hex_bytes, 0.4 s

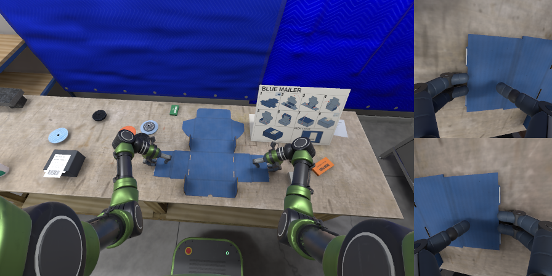R 278 884 389, -21 98 1, 98 21 -5, 42, tips 0 -29 130, 12 30 131, -12 30 131. L -232 883 414, 21 98 -1, 98 -21 -5, 42, tips 0 29 130, 12 -30 131, -12 -30 131. Base. Head 3 57. Camera 1792, 0 84 54, 100 0 0

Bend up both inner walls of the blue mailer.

8017266B7800800800C598008008008007EE7F08007EE7FC7FA8DE6B3800800800C5B80080080080080A7F18008067F0800800800800800
